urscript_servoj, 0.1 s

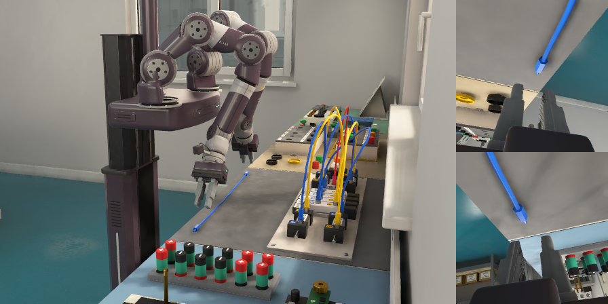R joints -23 46 52 108 -102 35 46, 222 -257 75, -1 -62 -79, 100 -4 2, 21. L joints -16 35 67 102 -101 35 40, 206 277 78, -6 60 -80, -100 -10 0, 20. Torso joints 832. Base. Camera 715 -1543 559, -30 92 -23, 95 31 0
servoj([-0.4006, 0.7997, 0.9104, 1.8888, -1.7822, 0.6161, 0.8058]) # right
rq_move(197) # right
servoj([-0.2861, 0.6129, 1.1627, 1.7745, -1.7666, 0.6089, 0.7065]) # left
rq_move(199) # left
set_torso([0.832])
set_base([0.000, 0.000, 0.0000])

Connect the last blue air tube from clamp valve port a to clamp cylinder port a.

servoj([-0.5196, 0.9701, 0.8995, 1.7792, -1.6715, 0.6569, 0.7889]) # right
servoj([-0.3616, 0.7866, 1.1942, 1.6396, -1.7165, 0.6851, 0.7199]) # left
